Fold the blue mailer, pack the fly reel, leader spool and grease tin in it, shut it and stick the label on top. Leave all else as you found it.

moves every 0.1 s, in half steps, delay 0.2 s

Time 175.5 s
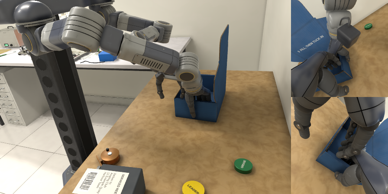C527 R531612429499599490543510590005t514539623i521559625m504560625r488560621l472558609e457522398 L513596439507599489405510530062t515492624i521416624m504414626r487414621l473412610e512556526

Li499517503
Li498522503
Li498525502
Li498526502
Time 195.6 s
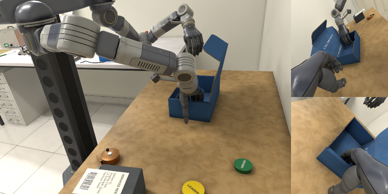C527 R526612430500600490532509594084t515498625i521596625m504596625r487597621l472597606e452526394 L545585519501597474495526596023t515472624i521434626m504434626r488434621l472432609e487581586

Re491554492
Re487554495
R498496499e489548499
R497490501 L497500501
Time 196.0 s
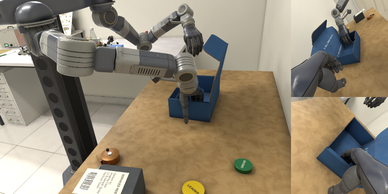C527 R526612430500600490532509594084t515498625i521596625m504596625r487597621l472597606e449537391 L545585519501597474495526596023t515472624i521434626m504434626r488434621l472432609e487581586

R497480501
R500462500
R499446502
R497434501
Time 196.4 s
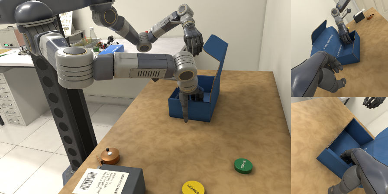C527 R525610429500600490533509594084t515498625i521596625m504596625r487597621l472597606e447542390 L545585519501597474495526596023t515472624i521434626m504434626r488434621l472432609e487581586

R487434495503510499500
R468446487506530497500
R450456479512546495500
R438456476516554493500
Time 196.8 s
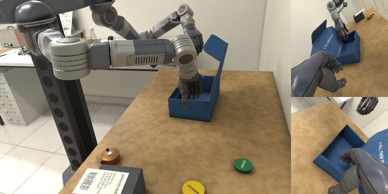C527 R525599429500600490533509594084t515498625i521596625m504596625r487597621l472597606e445535388 L545585519501597474495526596023t515472624i521434626m504434626r488434621l472432609e487581586

R438454476516556493500
R441456478513556493500
R456468484511542497500e424452489
R476484493507520499500e469474498
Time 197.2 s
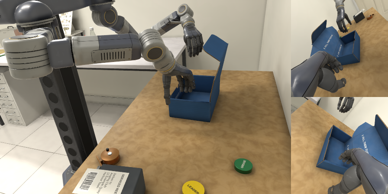C527 R515589425503600499564499577084t515498625i521596625m504596625r487597621l472597606e423528378 L545585519501597474495526596023t515472624i521434626m504434626r488434621l472432609e487581586

hold
R500500500500500500500
hold
hold
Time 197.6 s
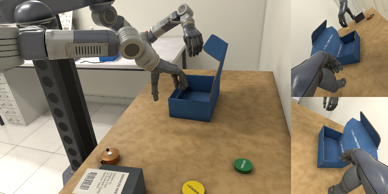C527 R507583423505600504581493559084t515498625i521596625m504596625r487597621l472597606e413521377 L545585519501597474495526596023t515472624i521434626m504434626r488434621l472432609e487581586

hold
hold
R497498501
hold
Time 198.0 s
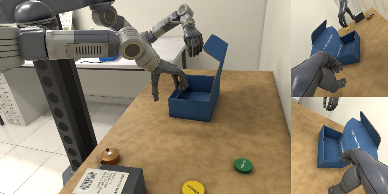C527 R507583423505600504581493559084t515498625i521596625m504596625r487597621l472597606e413521377 L545585519501597474495526596023t515472624i521434626m504434626r488434621l472432609e487581586

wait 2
R500496504501500498500
R501492510505500496500
R504484518510500490500e496504500
R508472523514502483500e487496499
R512460527519504479500e487500499
R515450531524506474500e479502497
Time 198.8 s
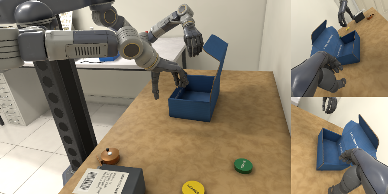C527 R508582425509599508580488559084t515498625i521596625m504596625r487597621l472597606e412521377 L545585519501597474495526596023t515472624i521434626m504434626r488434621l472432609e487581586

R518440529527510469500e476502498
R520432521529516466500e473500499
R519426506530522464500e470504499
R518424489529530466500e466504499
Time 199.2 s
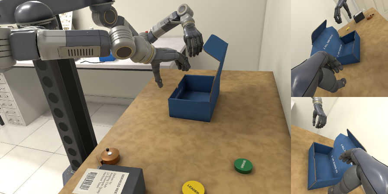C527 R513571432529593523578463551084t515498625i521596625m504596625r487597621l472597606e408521377 L545585519501597474495526596023t515472624i521434626m504434626r488434621l472432609e487581586

R513426473527538469500e465504501
R508436454525546473500e462504502
R500452436522552481500e460502502
R487474421518558492500e463504504
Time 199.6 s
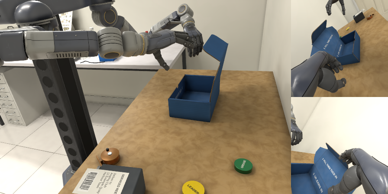C527 R518554430556576531573436523084t515498625i521596625m504596625r487597621l472597606e400520377 L545585519501597474495526596023t515472624i521434626m504434626r488434621l472432609e487581586

R471500413514562503500e459500504
R453524412513562514500e458500506
R437544416511558522500e463502509
R421562425509554533500e465504510
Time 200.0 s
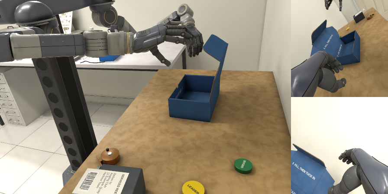C527 R517547416572568516570429488084t515498625i521596625m504596625r487597621l472597606e391520378 L545585519501597474495526596023t515472624i521434626m504434626r488434621l472432609e487581586

R406584422511554541500e458514509
R395604422514554545500e463530509
R389608437517548547500e465538510
R388598462517540547500e467538509
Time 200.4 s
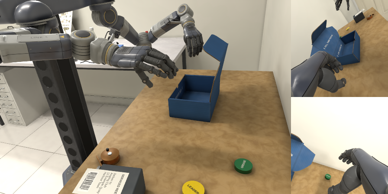C527 R499562395555583492569449448084t515498625i521596625m504596625r487597621l473597606e381522380 L545585519501597474495526596023t515472624i521434626m504434626r488434621l472432609e487581586

R393586481517532544500e474536510
R406570495517524539500e477530508
R421554506515518534500e484522507
R438540508513512526500e489516507
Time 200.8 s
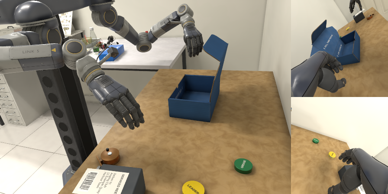C527 R474584385522597491561479423084t515498625i521596625m504596625r487597621l473597606e373531382 L545585519501597474495526596023t515472624i521434626m504434626r488434621l472432609e487581586

R457526508508508518500e494510503
R476514505504504509500e499506502
R492504502e500502500
Re503498499
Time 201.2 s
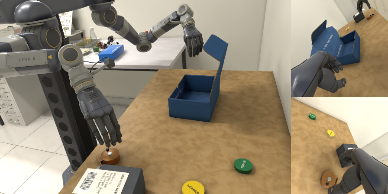C527 R459593387502600499555499416084t515498625i521596625m504596625r487597621l473597606e369535384 L545585519501597474495526596023t515472624i521434626m504434626r488434621l472432609e487581586

hold
hold
R499512502500500500500
R497526501
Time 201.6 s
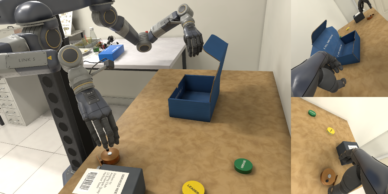C527 R458594387500600500554500416084t515498625i521596625m504596625r487597621l473597606e369535384 L545585519501597474495526596023t515472624i521434626m504434626r488434621l472432609e487581586

R497534501
R496538500500502500500
R496538500
R497538501
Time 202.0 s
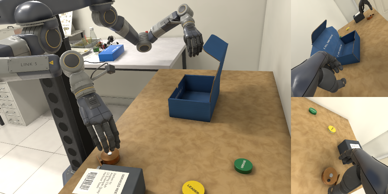C527 R458599387500600500554500416084t515498625i521596625m504596625r487597621l473597606e369538385 L545585519501597474495526596023t515472624i521434626m504434626r488434621l472432609e487581586

R499538502
R500538500
R497534501e506516501
R497530501
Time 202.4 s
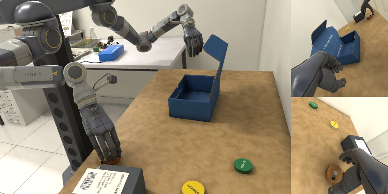C527 R458608387500600500554500416084t515498625i521596625m504596625r487597621l473597606e369544385 L545585519501597474495526596023t515472624i521434626m504434626r488434621l472432609e487581586

R499518502
hold
hold
hold
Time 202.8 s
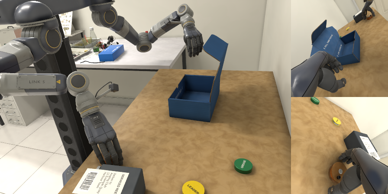C527 R458614387500600500554500416084t515498625i521596625m504596625r487597621l473597606e369548386 L545585519501597474495526596023t515472624i521434626m504434626r488434621l472432609e487581586

Rt500504500i500494500m500495500r500494500l500496502
hold
Rt500504500i500494500m500495500r500495500l500496502
Rt499504500i500494500m500495500r500495500l500496501
Rt499504500i500494500m500495500r500495500l500496501
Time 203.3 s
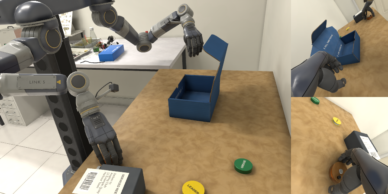C527 R458614387500600500554500416076t516501625i521591625m504593625r487592621l472594608e369548386 L545585519501597474495526596023t515472624i521434626m504434626r488434621l472432609e487581586

Ri500494500m500495500r500495500l500495501
Rt500503500i500494500m500495500r500495500l499498500
Rt500503500i500495500m500495500r500495500l499501499
Rt500504500i500495500m500495500r500495500l499503498
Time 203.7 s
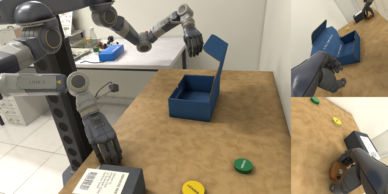C527 R458614387500600500554500416065t515505625i521583625m504586625r488586621l473584611e369548386 L545585519501597474495526596023t515472624i521434626m504434626r488434621l472432609e487581586

Ri500495500m500495500r500495500l499504498
Rt500504500i500495500m500495500r500495500l499504498
Rt500504500i500495500m500495500r500495500l499508498
Rt500504500i500495500m500495500r500495500
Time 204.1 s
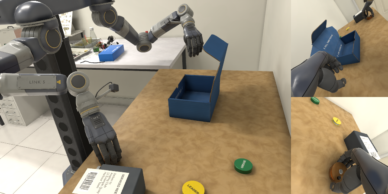C527 R458614387500600500554500416054t515509625i521577625m504580625r488580621l473582611e369548386 L545585519501597474495526596023t515472624i521434626m504434626r488434621l472432609e487581586

Rt500505500i500495500m500495500r500495500
Rt500499500i500501500m500495500r500495500
Rt500502500i500499500m500500499r500494500
Rt501509499i499496499m500499499r500496500
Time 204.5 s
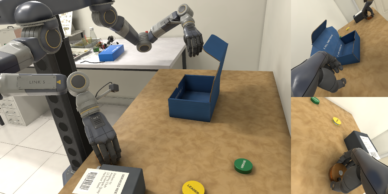C527 R458614387500600500554500416047t515512625i521573626m504574625r488573621l472590609e369548386 L545585519501597474495526596023t515472624i521434626m504434626r488434621l472432609e487581586

Rt501517498i499492499m500498499
Rt501519497i499491498m500496499
Rm500495499r500497499
Rt500516498i500489498m500493499
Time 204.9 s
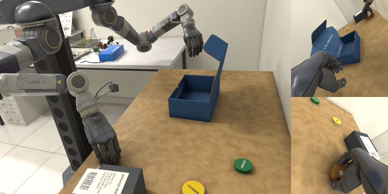C527 R458614387500600500554500416044t515515624i521572625m504574625r487570622l472590609e369548386 L545585519501597474495526596023t515472624i521434626m504434626r488434621l472432609e487581586

hold
hold
Rt499516498
hold
R497476501
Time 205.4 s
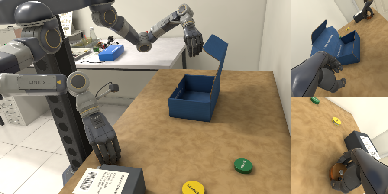C527 R458614387500600500554500416042t516516624i521571625m504573625r487569621l472590609e369548386 L545585519501597474495526596023t515472624i521434626m504434626r488434621l472432609e487581586

R498438499
R504418505500498500500e504448489
R511422513500492500500
R533432528500484500500
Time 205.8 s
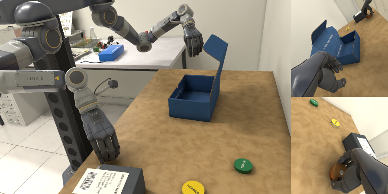C527 R458608387500600500554500416042t515515624i521571625m504573625r487569621l472590609e369544385 L545585519501597474495526596023t515472624i521434626m504434626r488434621l472432609e487581586

R560438548500480500500
R584448563500478500500e610478459
R594462574500478500500e635482464 Le500496500
R595478576500478500500e639488478
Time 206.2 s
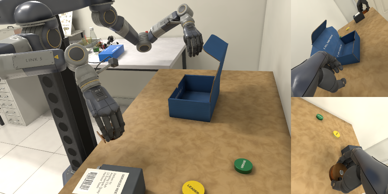C527 R465593393500600500562500421042t515515624i521571625m504573625r487569621l472590609e377536381 L545585519501597474495526596023t515472624i521434626m504434626r488434621l472432609e487581586

R591490575500474500500e625498490
R590494572500470500500e614500502
R592498573501470498500e611504515
R594500574501470498500e607506522
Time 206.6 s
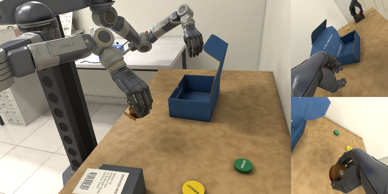C527 R484588407500600500573500432042t515515624i521571625m504573625r487569621l472590609e405533375 L545585519501597474495526596023t515472624i521434626m504434626r488434621l472432609e488581586

R591500575500470500500e600506527
R589500574501470498500e593502534
R587498570499470497500
R583500565499474497500
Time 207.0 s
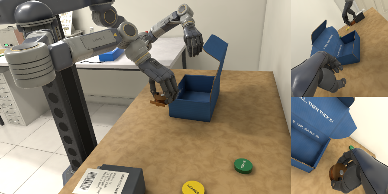C527 R507587424499600500588501452042t515515624i521571625m504573625r487569621l472590609e429534380 L545585519501597474495526596023t515472624i521434626m504434626r488434621l472432609e487581586

R580508561501480498500
R567526552501486498500e562518544
R548554537e547522538
R528576520
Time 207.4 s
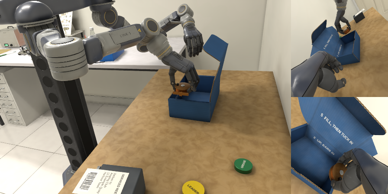C527 R526588439499600500595501470042t515515624i521571625m504573625r487569621l472590609e446536389 L545585519501597474495526596023t515472624i521434626m504434626r488434621l472432609e487581586

R509588508 L497498498
R498578499
R495554497e498524503
R497532498e499510502
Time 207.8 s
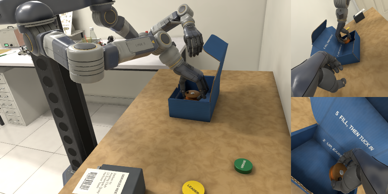C527 R533603445500600500596500473042t515515624i521571625m504573625r487569621l472590609e453543395 L545585519501597474495526596023t515472624i521434626m504434626r488434621l472432609e487581586

R498520499e499510502
R498514499e499510502
Re501506503
hold
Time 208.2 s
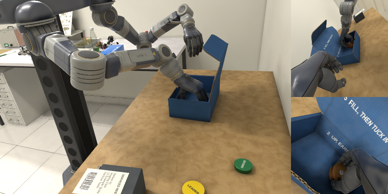C527 R533612445500600500596500473042t515515624i521571625m504573625r487569621l472590609e453547396 L545585519501597474495526596023t515472624i521434626m504434626r488434621l472432609e487581586

hold
hold
Rt499508499i500495499m500497499r500499500
Rt500501500i500499500m500499500r500499500
Rt500499500i500502500m500502500r500502500l500501499
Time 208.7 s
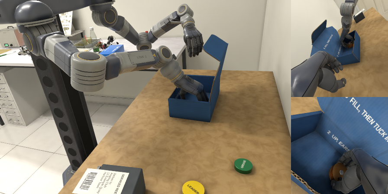C527 R533613445500600500596500473042t515515624i521571625m504573625r487569621l472590609e453548396 L545585519501597474495526596023t515472624i521434626m504434626r488434621l472432609e487581586

Rt500498500i500503500m500503500r500503500l500503499
Rt500497500i500504500m500504500r500504500l500504498
Rt500493500i500511500m500509500r500510500l500508497
Rt500484500i499522499m500516500r500516500l500512495
